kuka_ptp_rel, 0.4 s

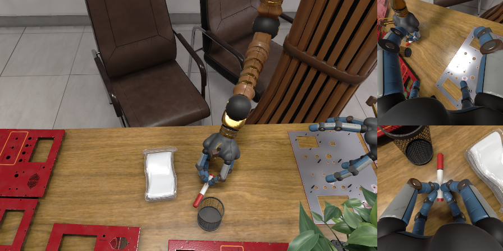R joints 7 -4 -30 95 -9 -53 146, 638 -19 20, 61 15 -78, -36 -82 -44, 14, tips 0 -16 175, 14 0 173, 5 18 176, -18 -5 176. L joints 10 -28 21 134 55 -101 12, 355 233 185, 30 -62 -72, -90 -44 0, 195, tips 0 110 179, 110 0 179, 0 -110 179, -110 0 179. Torso joints 494. Camera 988 205 924, -43 -40 -81, -68 73 0

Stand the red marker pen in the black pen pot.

R: PTP_REL {A1 -0.16, A2 -0.24, A3 0.02, A4 4.03, A5 0.21, A6 -3.77, A7 -0.59}
R: GRIP(0.0)
